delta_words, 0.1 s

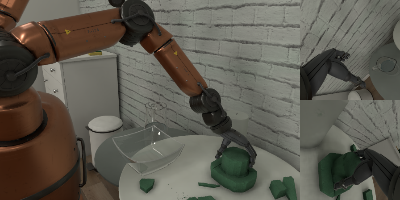R 263 420 632, -1 100 0, 97 1 -24, 81, tips 12 -13 101, 17 91 103, 3 84 106, -11 83 103. L -38 108 1052, 0 100 0, -83 0 -55, 81, tips 13 10 103, 18 -89 104, 3 -89 105, -11 -90 102. Camera 1089, 0 33 94, 100 1 0

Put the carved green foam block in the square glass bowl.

R right 1 up 32 tipaway 0 close 9t500506502i500496501m500496500r500500500 L right 0
